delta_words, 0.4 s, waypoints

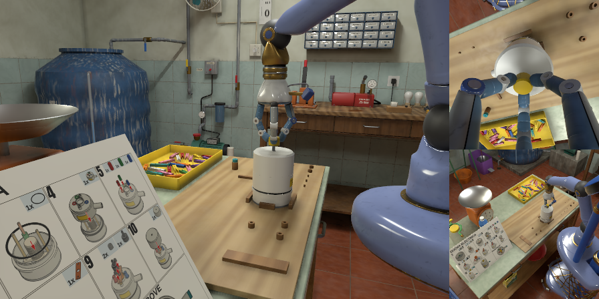R 129 182 851, 3 100 0, -93 3 -36, 22, tips 0 -20 145, 15 9 145, -16 9 145. Base. Camera 371, 0 25 97, 100 -1 0

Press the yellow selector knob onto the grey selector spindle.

R down 14 tipaway 0 close 15t500512495i485491492m515492492 B500500500
